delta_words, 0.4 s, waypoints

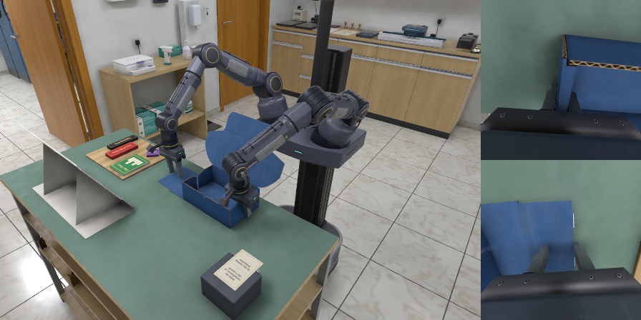R -266 755 1112, 7 100 -6, -75 9 65, 46. L 22 752 862, 15 97 18, -76 0 65, 14. Base. Camera 770, 0 53 85, 100 0 0

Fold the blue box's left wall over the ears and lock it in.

R right 7 up 18 near 6 tipaway 3 tipleft 3 close 1 L right 1 down 10 away 4 tipaway 2 cw 1 tipright 2 B500500500
